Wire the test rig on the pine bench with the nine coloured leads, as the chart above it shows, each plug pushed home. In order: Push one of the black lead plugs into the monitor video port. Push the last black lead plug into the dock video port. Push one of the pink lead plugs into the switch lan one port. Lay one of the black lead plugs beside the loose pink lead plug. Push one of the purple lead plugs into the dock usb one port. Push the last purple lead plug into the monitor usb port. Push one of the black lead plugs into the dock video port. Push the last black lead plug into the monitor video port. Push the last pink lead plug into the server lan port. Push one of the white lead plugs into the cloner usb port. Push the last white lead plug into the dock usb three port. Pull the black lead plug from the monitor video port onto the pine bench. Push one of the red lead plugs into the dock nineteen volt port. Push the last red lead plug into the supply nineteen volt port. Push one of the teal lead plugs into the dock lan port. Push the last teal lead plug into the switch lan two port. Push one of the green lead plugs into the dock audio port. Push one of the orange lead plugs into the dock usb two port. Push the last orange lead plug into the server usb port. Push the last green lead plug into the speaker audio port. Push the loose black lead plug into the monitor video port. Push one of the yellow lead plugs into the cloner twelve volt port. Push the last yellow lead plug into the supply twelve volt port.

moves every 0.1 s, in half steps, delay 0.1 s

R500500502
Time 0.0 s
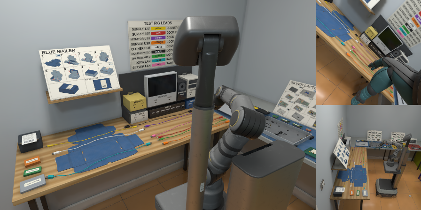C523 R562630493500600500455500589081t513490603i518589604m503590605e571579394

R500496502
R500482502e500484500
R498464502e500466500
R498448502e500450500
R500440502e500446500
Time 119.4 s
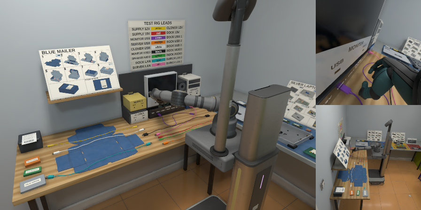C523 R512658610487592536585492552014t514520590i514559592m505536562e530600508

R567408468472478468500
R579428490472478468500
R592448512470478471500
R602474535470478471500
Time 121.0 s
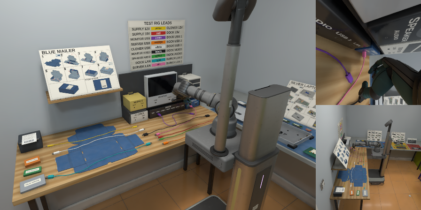C523 R567676636551584482536498593014t514520590i514559592m505536562e544606547

R507552505
R500528502498496498500
hold
hold
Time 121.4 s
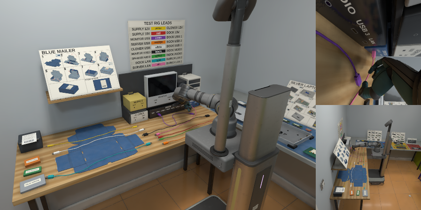C523 R568683637554582481533500594014t514520590i514559592m505536562e545611549

R502500500500500500500
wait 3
R504510499500502500500
R508520497500504500500
R509528496
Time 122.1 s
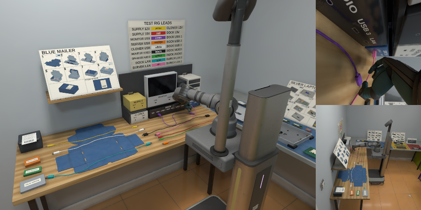C523 R569685637554582481534500594014t514520590i514559592m505536562e545612549

R508528497
R506526499
R506524499
R504518499
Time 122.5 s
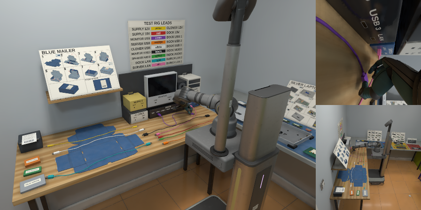C523 R570689636554582480535500594014t514520590i514559592m505536562e545615550

R502512500
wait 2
R500506500
Rt501503500i501497500
Rt501505500i501495500
hold
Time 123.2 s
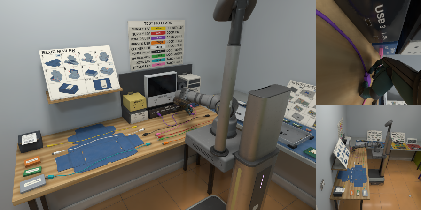C523 R570690636554582481535499594013t514521590i514558591m505536562e545616550

Ri501495500
R502506500i501496500
Ri500496501
Rt500502501i500496501
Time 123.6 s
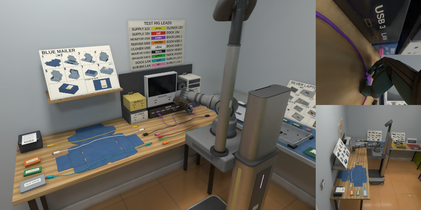C523 R570690636554582481535499594007t514525590i515554591m505536562e546616550

Ri500496501
Rt501503500i501495500
Rt501502498i501496498
Rt502510494i502489494m500500498
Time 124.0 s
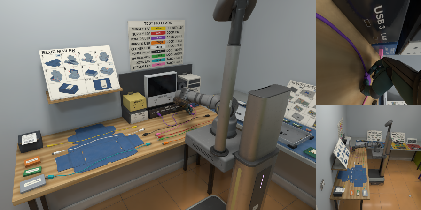C523 R570690636554582481535499594005t514526590i515552591m505536562e546616550

Rt503518490i504483489m500500497
R498504498t503520489i504482489
R488494502i504481489m500500497
R479482506t503520488i504481488m500500497
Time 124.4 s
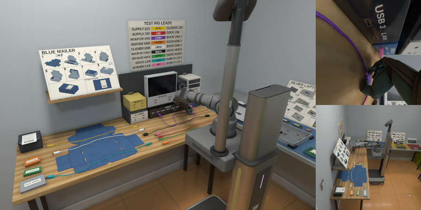C523 R570690636554582480535500594004t514527590i515551591m505536559e546616550

R470464503500496500500
R472448493500490500500t502517490i503484490m500500497
R485434462500480500500t502512493i502488493e457436441
R502424433500474500500t501509495i501491495m500500498e451404409
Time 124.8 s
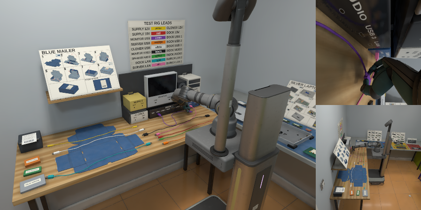C523 R565683635555582483529500596004t514527590i515551592m505537555e543610546

R516416408500466500500t502510495i502490495m500500498e458384388
R523414398500462500500t502512493i503488493
R518416393500458498500t502515492i503486492m500501498
R508420395500458498500t502516491i501485490
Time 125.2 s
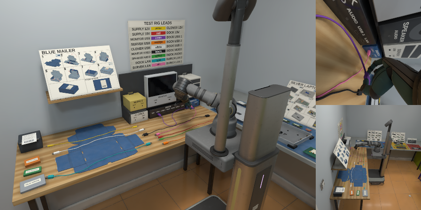C523 R568668619557582497507499600004t515527590i519551592m505537553e537589526

R491434406498456498500t503518490i500483489
R480450422498456498500t503520488i504481487
R474468444498454498500
R472478458500454498500t502521487
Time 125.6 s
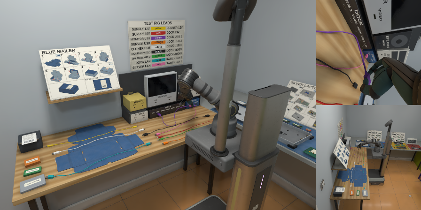C523 R565658604556582512480499598005t515527590i515551592m505538552e542575508

R472486470500454500500
R471488473500454500500t502517490i503484490
R467492475498454500500t502513493i502488493m500501499
R465492476498454500500t501509495i501491495
